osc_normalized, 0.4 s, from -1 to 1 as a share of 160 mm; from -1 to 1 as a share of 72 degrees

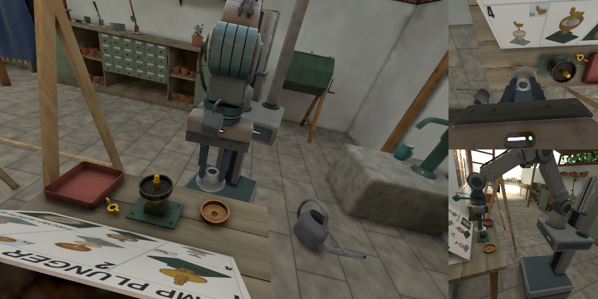R 617 122 172, 1 0 -100, 24 -97 0, 29. Base. Camera 929 217 424, -83 -21 -51, -34 93 17

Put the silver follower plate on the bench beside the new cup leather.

[-0.055, 0.471, -0.230, 0.005, 0.000, -0.001, 1.00, 0.000, 0.000, 0.000]
